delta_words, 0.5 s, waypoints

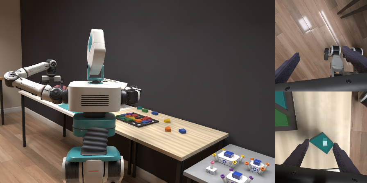R -262 612 2060, 0 100 0, -84 0 -54, 70. L -623 429 1789, 0 100 0, 92 0 40, 128. Base. Camera 656, 1 19 98, 100 -5 0

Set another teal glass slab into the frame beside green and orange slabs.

R right 60 up 40 near 28 ccw 31 close 7 L right 0 tipaway 0 B499500500
